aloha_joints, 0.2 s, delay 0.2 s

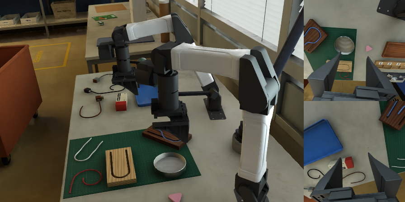R joints 0 26 72 83 88 2, 398 -293 121, -3 4 -100, 3 100 4, 75. L joints 37 1 91 87 90 38, 236 136 173, 1 0 -100, -3 100 0, 73. Camera 305 888 678, 3 -89 -46, -100 0 -6
[0.641, 0.020, 1.597, 1.522, 1.575, 0.669, 0.97, -0.003, 0.461, 1.263, 1.448, 1.534, 0.027, 1.00]

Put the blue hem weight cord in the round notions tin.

[0.699, 0.107, 1.529, 1.508, 1.575, 0.681, 0.32, -0.003, 0.461, 1.263, 1.448, 1.534, 0.027, 1.00]
